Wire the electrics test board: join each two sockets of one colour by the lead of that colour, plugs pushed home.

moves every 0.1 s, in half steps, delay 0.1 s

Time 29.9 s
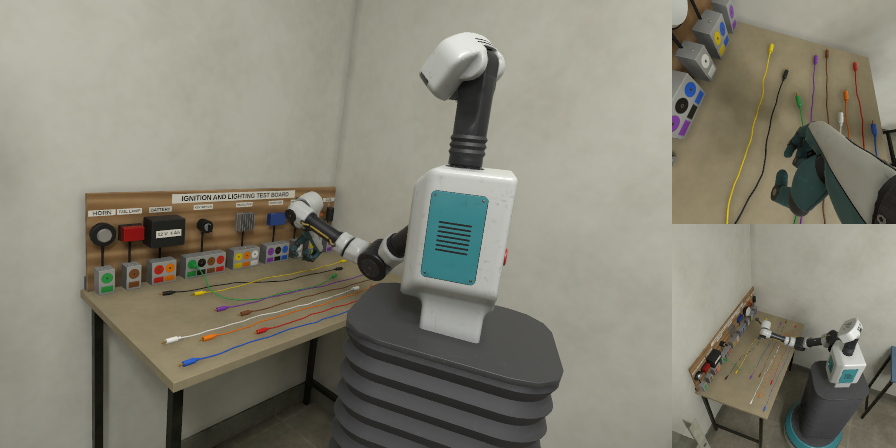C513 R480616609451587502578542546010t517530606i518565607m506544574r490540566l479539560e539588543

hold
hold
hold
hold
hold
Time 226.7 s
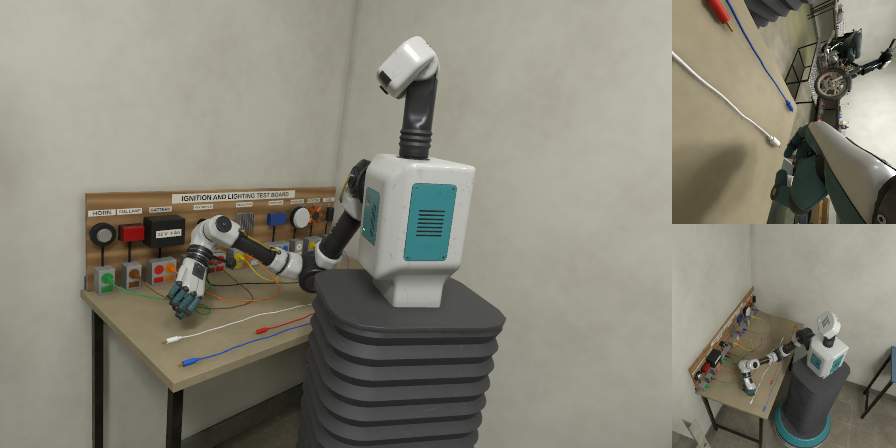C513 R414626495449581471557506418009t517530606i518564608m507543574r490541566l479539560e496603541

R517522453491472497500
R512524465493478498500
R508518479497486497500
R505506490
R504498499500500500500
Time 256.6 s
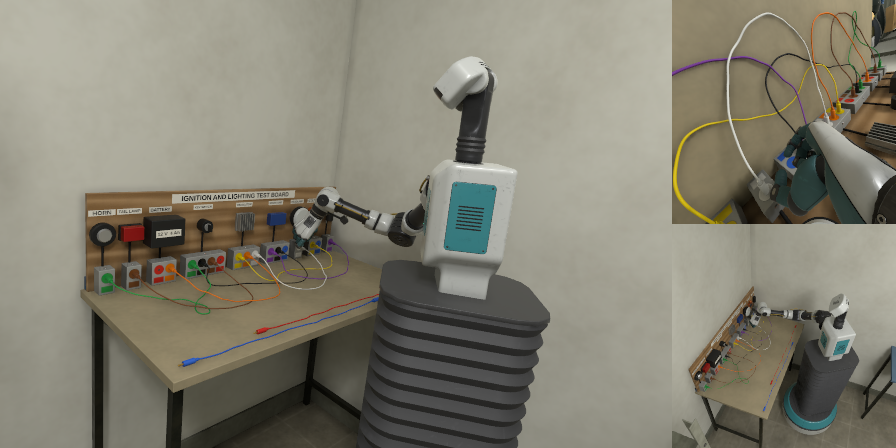C513 R482616660483576563447546429010t518530606i518565608m506543574r490540565l479539560e570579613

B493505484
B486512468
B479518452
B473522440
B471525433
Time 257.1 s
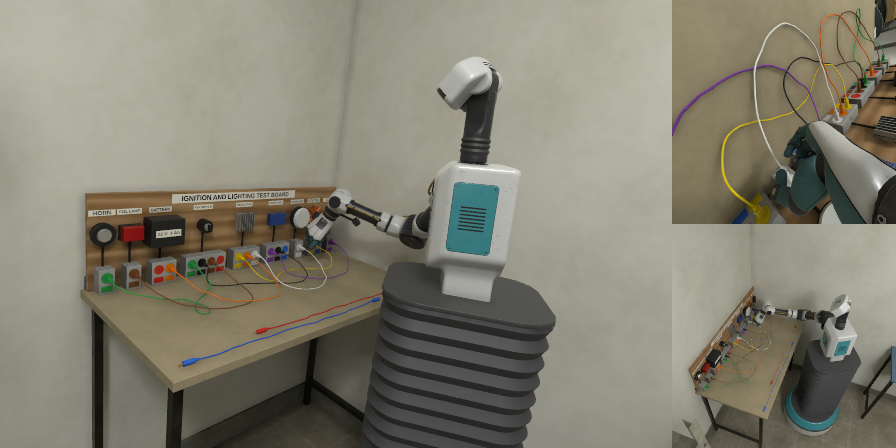C513 R505616663490576564440547435010t518530606i518565608m506543574r490540566l479539560e592578605

B470526430
B472525433
B475521440
B480517453
B486511468
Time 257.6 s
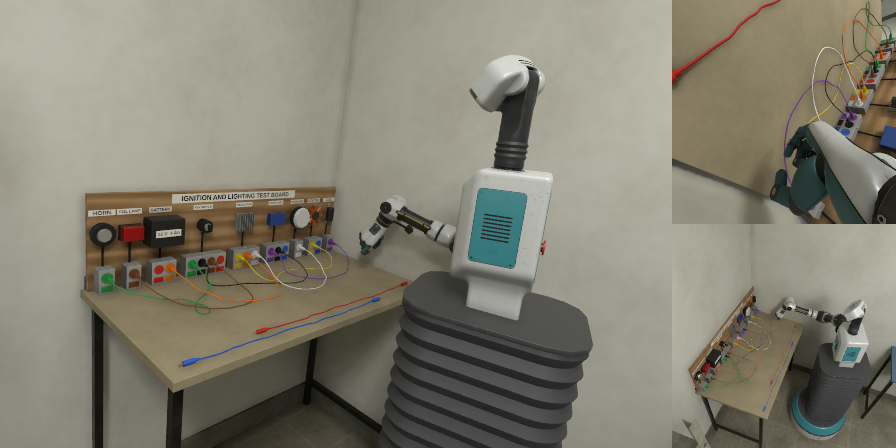C513 R557615660505576565426546451010t518530606i518565608m506543574r490540566l479539560e626579585

B494505485
hold
hold
hold
hold
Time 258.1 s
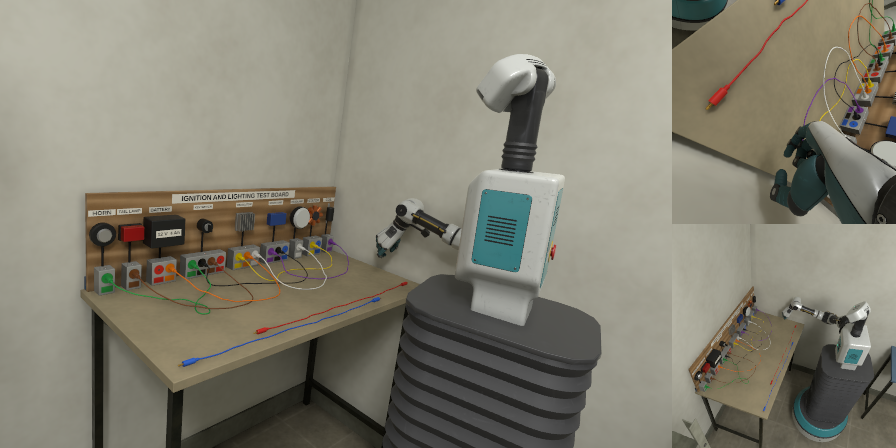C513 R565616660508576564424546454010t518530606i518565608m506543574r490540566l479539560e629579583

hold
hold
hold
hold
hold
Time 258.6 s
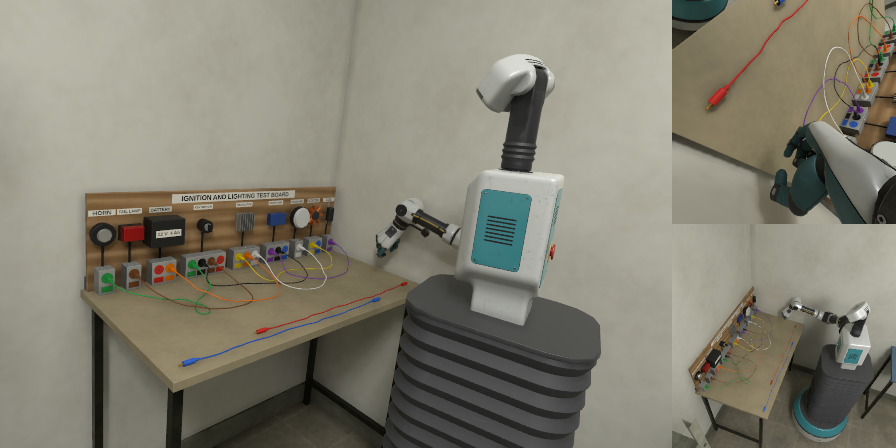C513 R565616659508576564424546454010t518530606i518565608m506543574r490540566l479539560e629579583

hold
R505498491498510504500
R508500484498520508500
R512502477498528508500
R511502474500534509500
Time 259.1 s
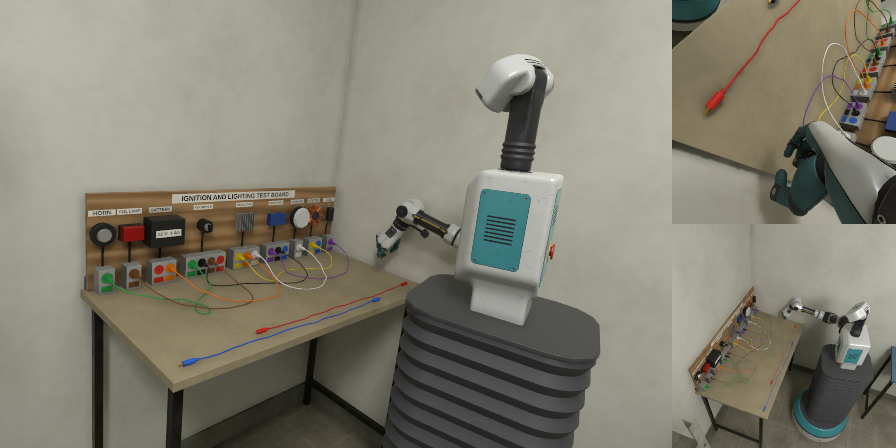C513 R566616658511577563419543461010t518530606i518565608m506543574r490540566l479539560e634578582

R509504473500536509500
R508506475500538509500
R508506475503538508500
R508508475503538508500
R511508474504536509500
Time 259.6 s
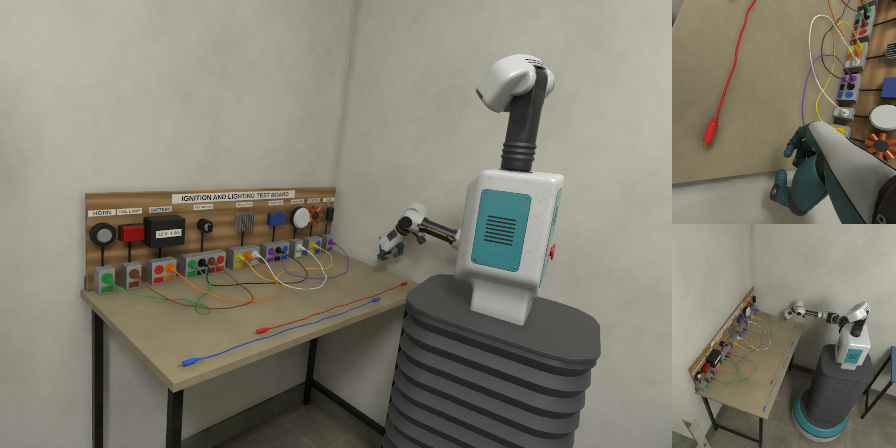C513 R569618651525578557408537490010t518530606i518565608m506543574r490540566l479539560e640580578

R513508475506536510500
R514508473507536513500
R515508472509536514500
R515508472510534514500
R517510473510534516500
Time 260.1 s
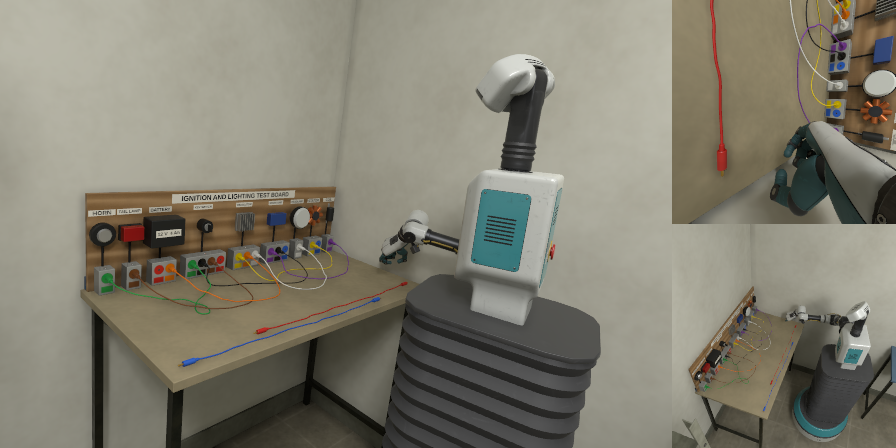C513 R573621645534578552406527521010t518530606i518565608m506543574r490540566l479539560e646583573

R519510472509534518500
R521510473509534518500
R521512473509534518500
R518514473508534515500
R517516473509532514500
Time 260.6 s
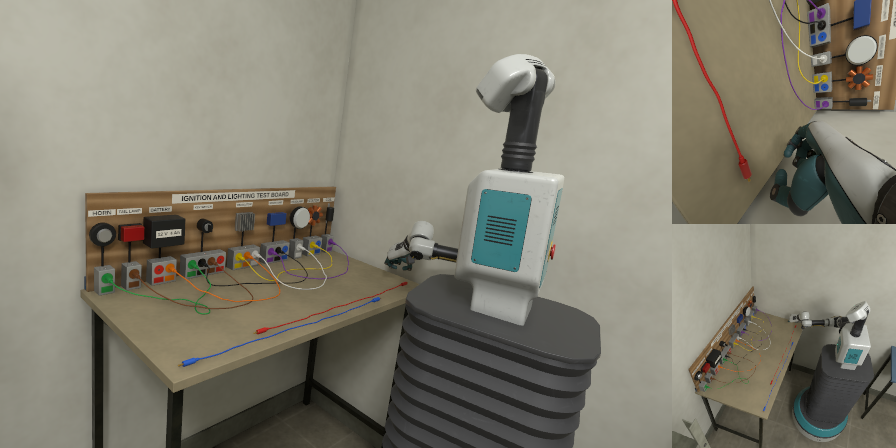C513 R578625638536580548414509550010t518530606i518565608m506543574r490540566l479539560e652587565

R513520475508530511500
R509524482508524506500
R506524488505518503500
R504516493
hold
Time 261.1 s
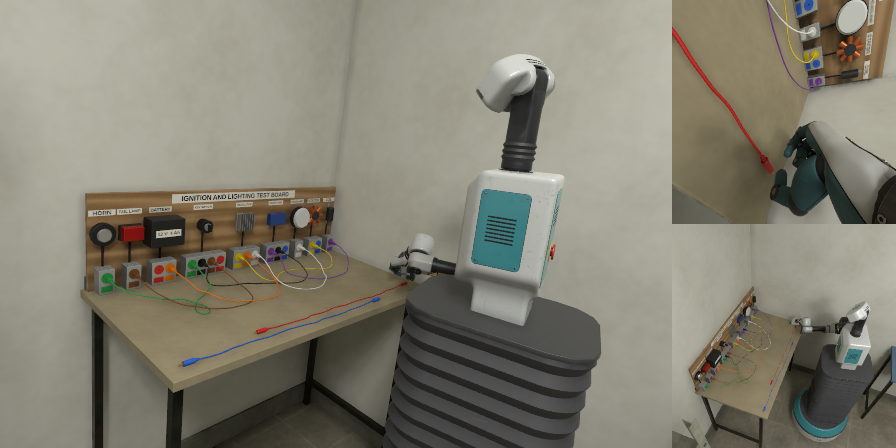C513 R582631633540580544426500567010t518530606i518565608m506543574r490540566l479539560e649595556

R498498499500500500500
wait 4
R498498499
hold
hold
hold
R499514497
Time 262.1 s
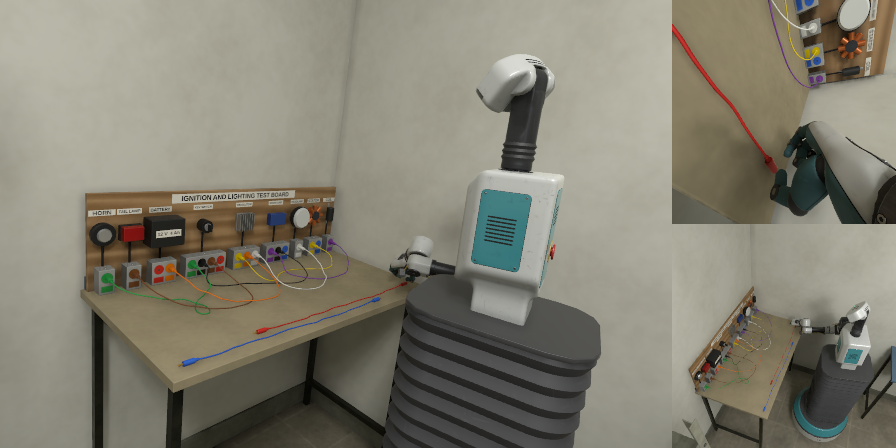C513 R582631634540580544426500568010t518530606i518565608m506543574r490540566l479539560e648596556

R499528497
R501532498
R499524497t499505500i500495500
R499516497
R499508497t500504500i501495500
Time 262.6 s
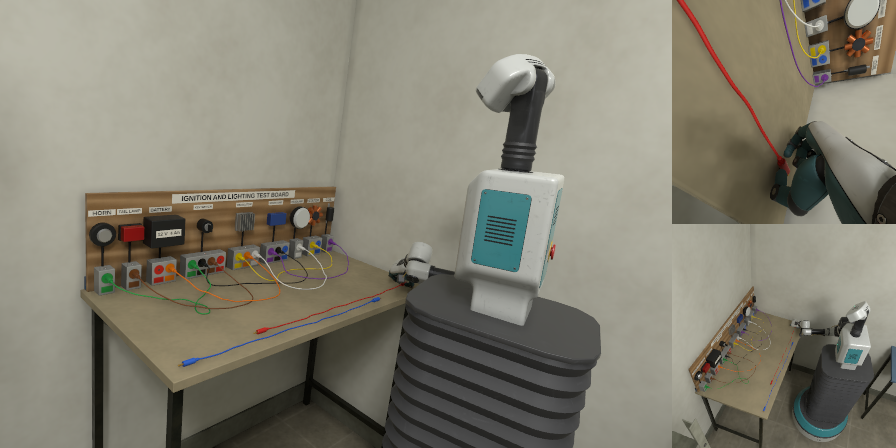C513 R581637634540580544426500567006t517532606i518563608m506543574r490540566l479539560e646599552

R502506496i500495500
R502504496
Rt500501500i501495500
Rt500498500i500499500
Rt501502498i501496498m500500499r500500499l500500499
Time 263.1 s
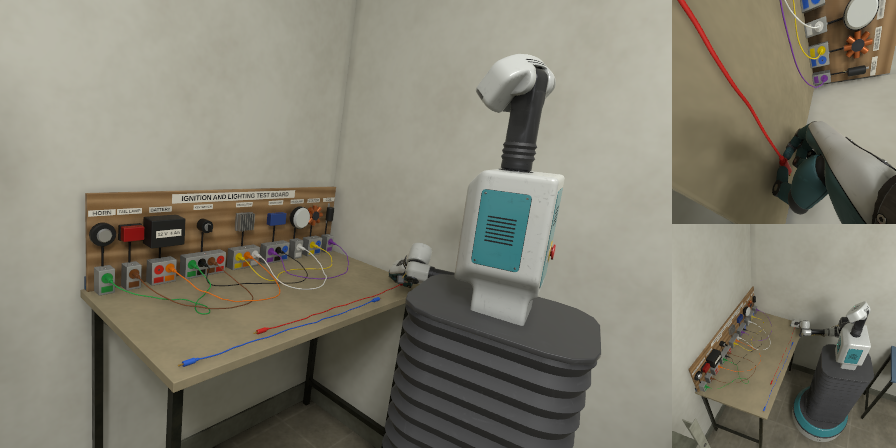C513 R581637634540580545426499567002t517534606i518560608m506543574r490540566l479539560e646599552

Rt501506496i501493496m500500497r500500497l500500497
Rt501509495i502491495
R502502496t501507497m500500497r500500497l501500497
R497486496t501508497i502491496m500500497r500500497l501501498
R489466494498498499500m500500497l501501498
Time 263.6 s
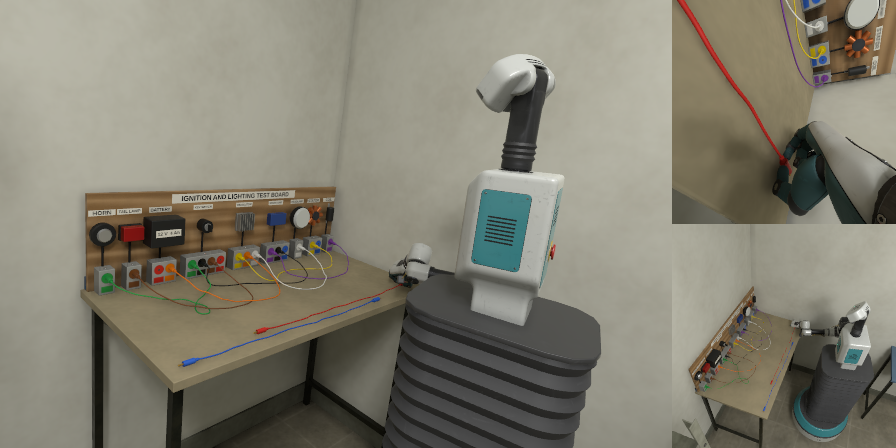C513 R581637634540580544426500567001t518535605i519559607m506543570r490540562l479539556e646599552

R471442494498492499500t500506497i501493497m500500497r500500497l500500498
R455430490499488497500t500503498i500496498m500500497l500500498
R447432488499488497500m501500497r500501497l500500498
R447444488497488496500m501500497l500501498
R463462492498490499500t500503499m500501498
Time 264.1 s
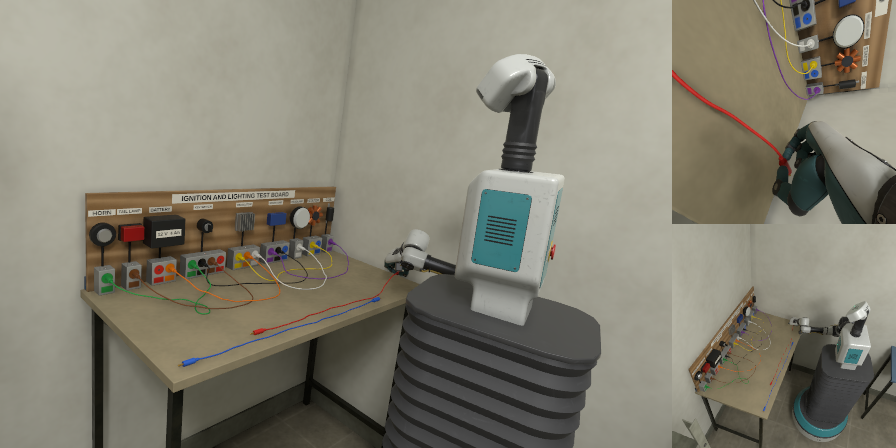C513 R573624632538580546421502562002t518534606i519558607m507544565r491541558l479540553e639600556

R482482495t500504499r499501499l500501499
hold
hold
Rm500501499r500502499l500501499
B503501504
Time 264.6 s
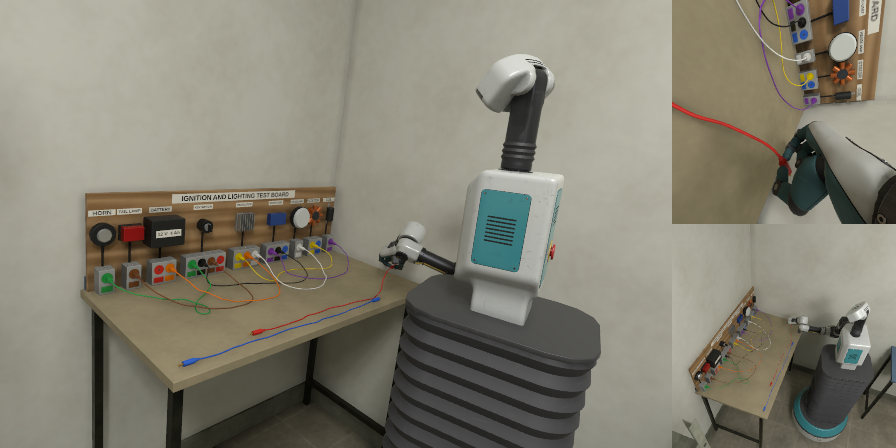C513 R569621631537580547419502559002t518535606i518558607m506544564r490542557l478541552e637600556

B510504512
B519509524
B527514535
B535518545
B541521552
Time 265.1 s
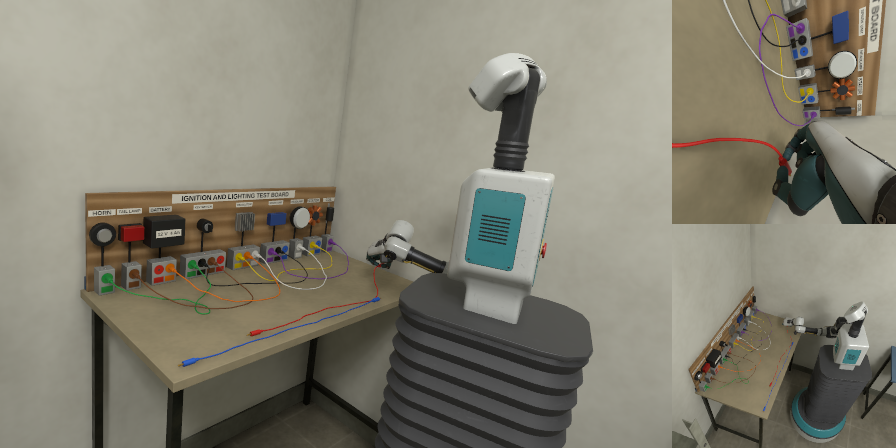C513 R548621629533580550415502552002t518535606i518558607m506545563r490543556l478542551e616600560

B545523558
B547524561
B549525564
B548525563
B545523559
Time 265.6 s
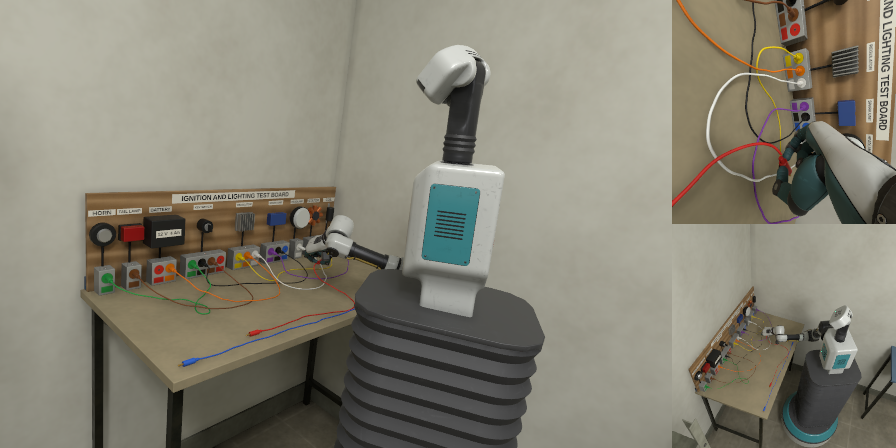C513 R487621615521580556406502533002t518535606i518558607m506545563r490543556l478542551e570600563

B541521553
B535518546
B529514537
B521510526
B512505515
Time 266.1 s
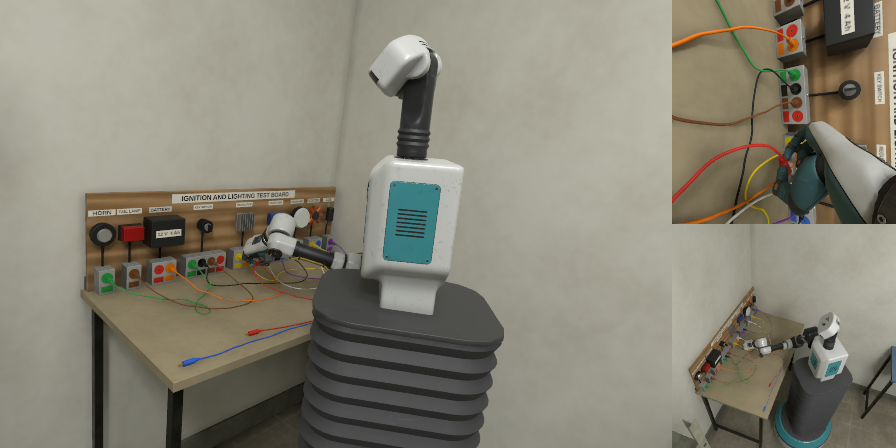C513 R443621595512580558401503516002t518535606i518558607m506545563r490543556l478542551e538600559

hold
hold
hold
hold
hold
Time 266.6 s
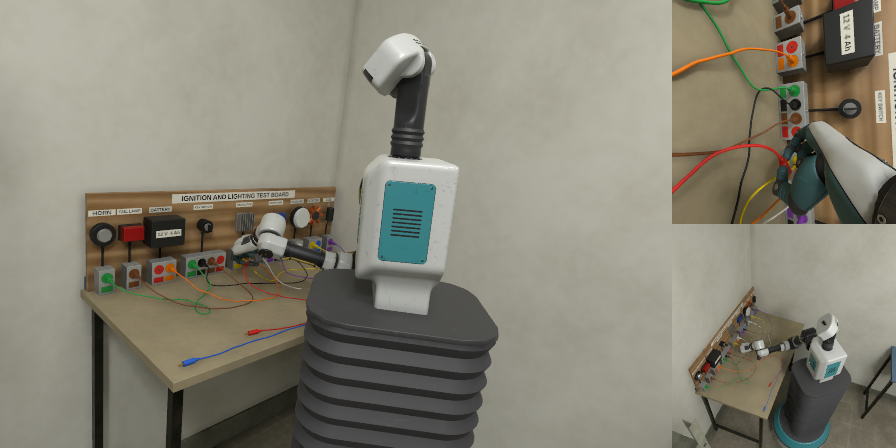C513 R441621593510580559401502514002t518535606i518558607m506545563r490543556l478542551e535600558

hold
hold
hold
hold
R496496501501490504500
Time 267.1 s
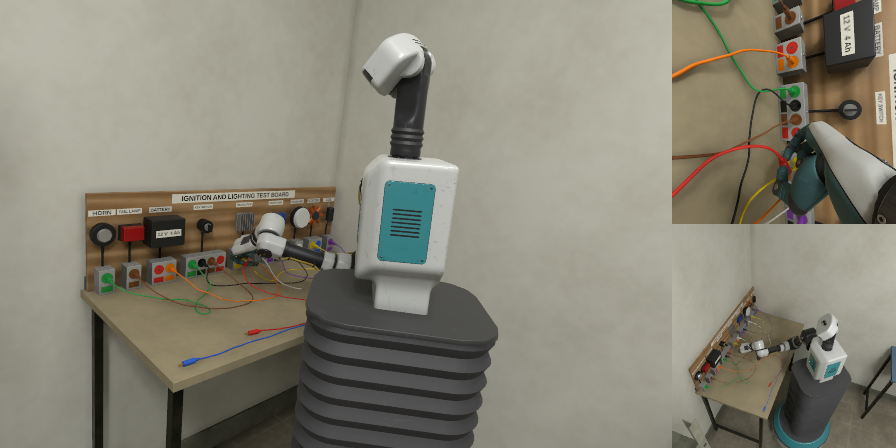C513 R440621593510580559401502514002t518535606i518558607m506545563r490543556l478542551e535600558

R489496502501480509500
R486496505500472514500
R484498509500468517500
R481498508498464518500i501495498
R480500509497462517500t500506497i501494498
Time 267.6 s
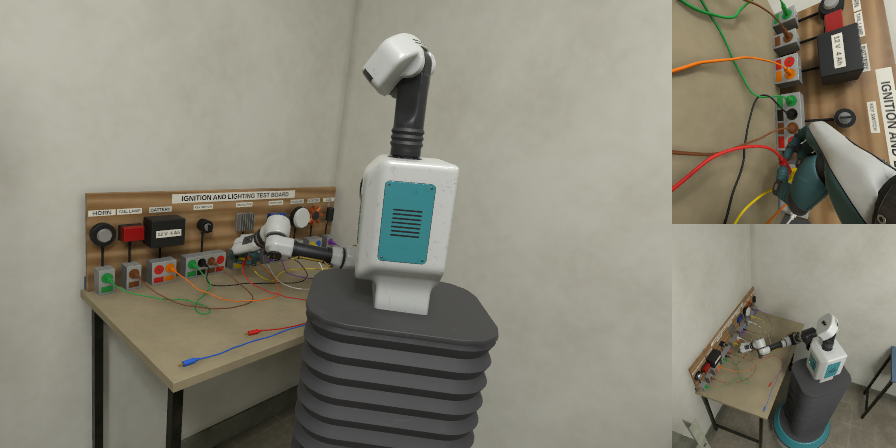C513 R436621595490580559400492494002t518535606i518558607m506545563r490543556l478542551e545589571

R477500509496462515500t500507496i501493497
R474500511496462512500t500508496i501492496
R472502509494464509500t500507497i501493497
R472502509493466505500t500506497i501494497
R475500510493470500500t501504498i501496498
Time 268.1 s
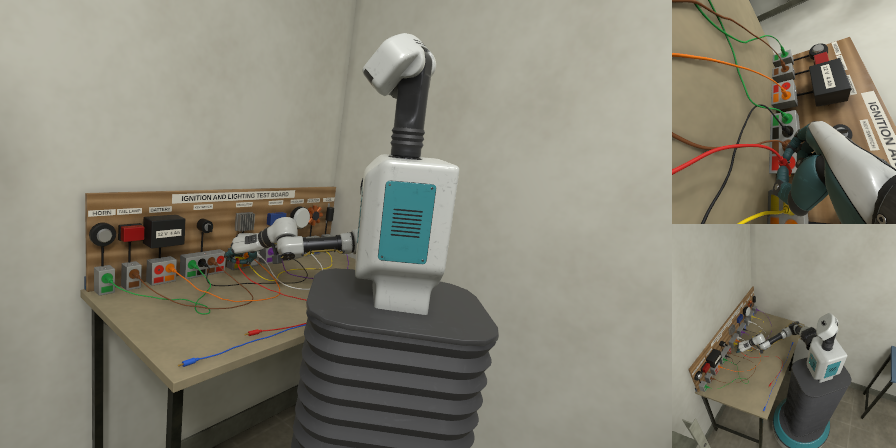C513 R429622597464580548409481463002t517535606i518558608m506545563r490543556l478542551e546577581

R478498508493474497500t501505497i501495497
R483498507492478496500t501504498i501496498
R486500505492480496500
R488498504492482496500t500505498i501495498
R489500502492482496500i500496498
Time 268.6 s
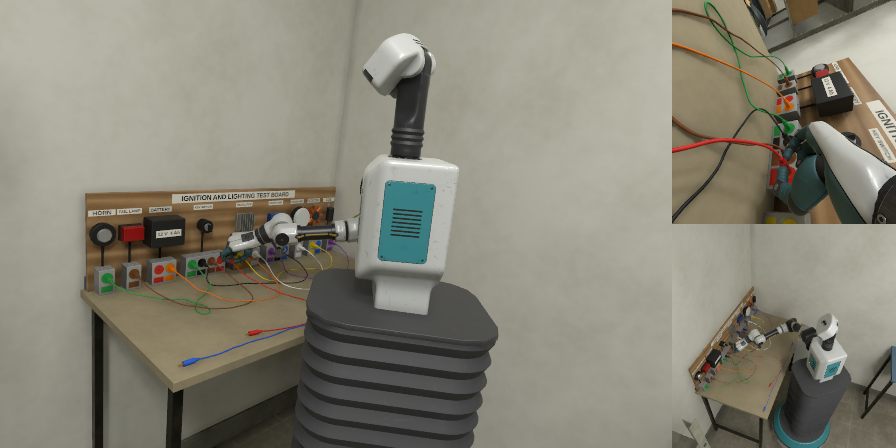C513 R424622599458583536417481447002t518534606i519558608m506545563r490543556l478542551e541572585

R491498504492482498500
R493500505489482502500i501496498
R496500505489482505500
R496500505490484510500
R498500504490486514500
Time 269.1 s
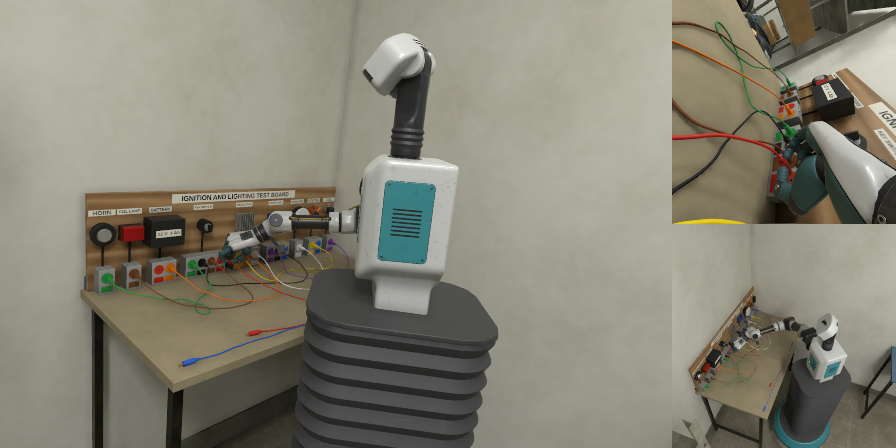C513 R421623600453585522426476437002t517534606i519558608m506545563r490543556l478542551e536569587

R499500503492488517500
R499500503495492521500
R497502502496496522500
R495506503498500518500
R492508503502502513500
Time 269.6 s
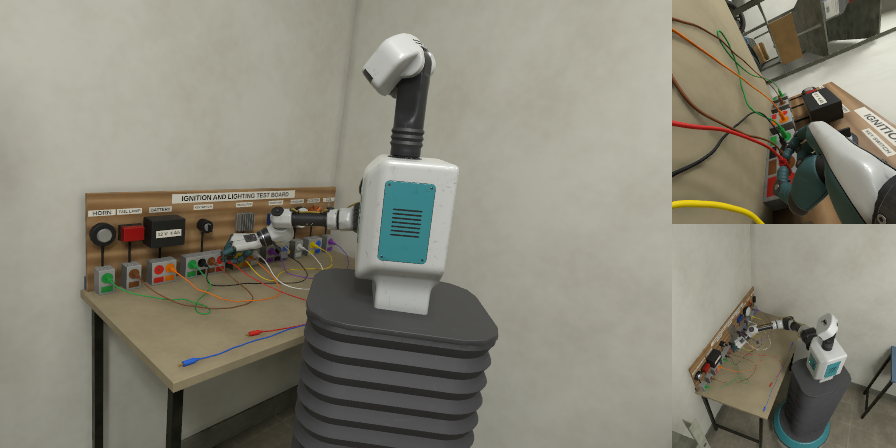C513 R420624602439578513437461433002t517535606i519558608m506545563r490543556l478542551e534568587

R494506499
hold
R501498497500502500500
hold
hold
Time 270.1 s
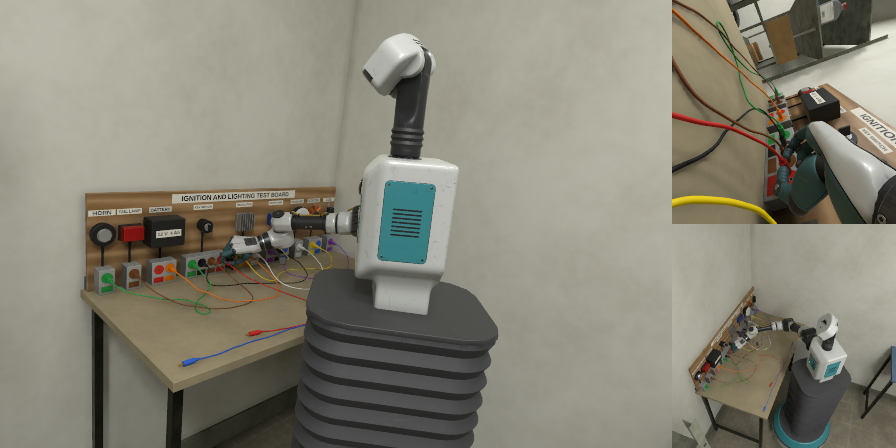C513 R419626603434574514438458434002t517535606i519558608m506545563r490543556l478542551e533570586

hold
R498496501
R496496505
R495496506
R496496505
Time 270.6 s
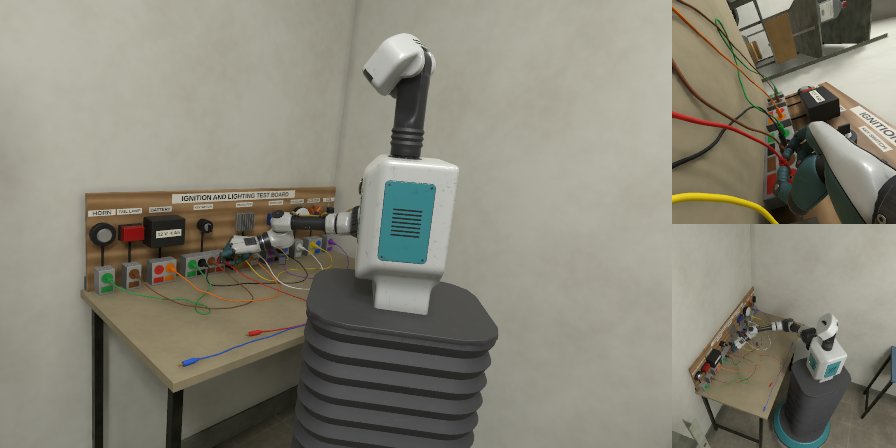C513 R418626604434574514438458434002t517535606i519558608m506545563r490543556l478542551e532571586

R493496505
R492496506
hold
hold
Rt501505498i501495497
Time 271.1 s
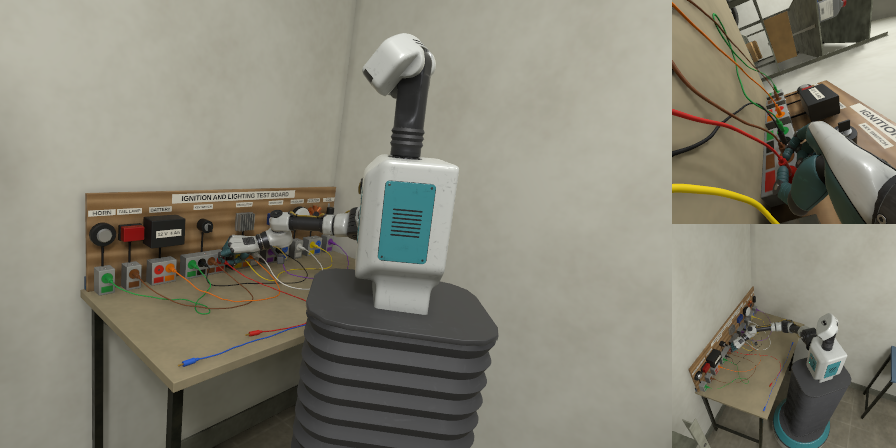C513 R417626605434574514438458434002t518535606i519558608m506545563r490543556l478542551e530572585

Rt501506497i501494496
Rt501507497i501493496
R500496500501500502500t501509495i501491495
R498494504t501514493i502487493
R497494507502496503500t502517490i503485490
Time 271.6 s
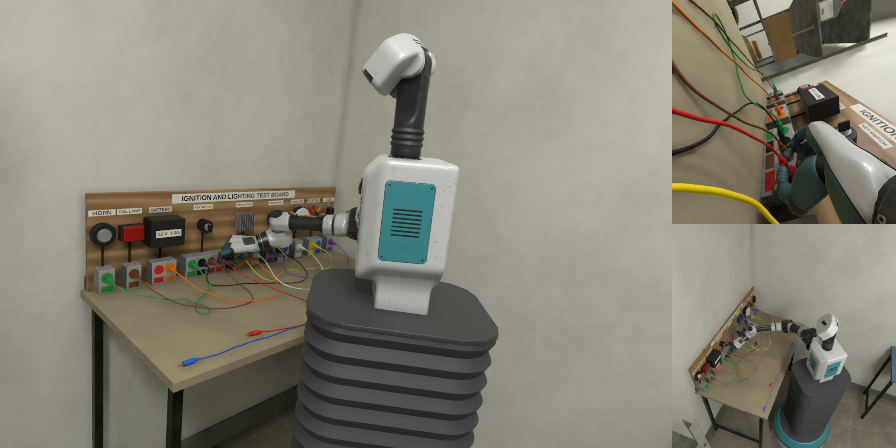C513 R417626605434574514439458433002t518534606i519558608m506545563r490543556l478542551e530572585

R494496509503492505500t502519489i504482489
R493498507t502521487i504480487
R493496505501496502500t502523485i505479485
hold
Rt501524484
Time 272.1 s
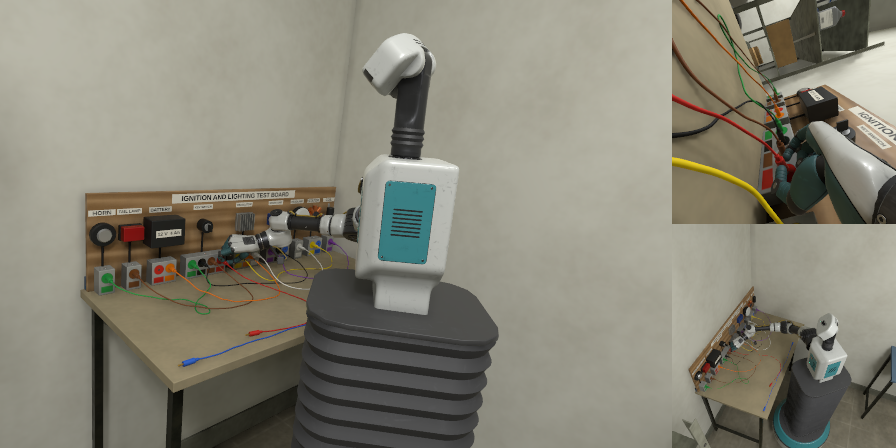C513 R416626606431572512443457430002t520535607i518558608m506545563r490543556l478542551e528573584

hold
hold
R496494505503496501500
R494492509505490504500
R492492510505488504500
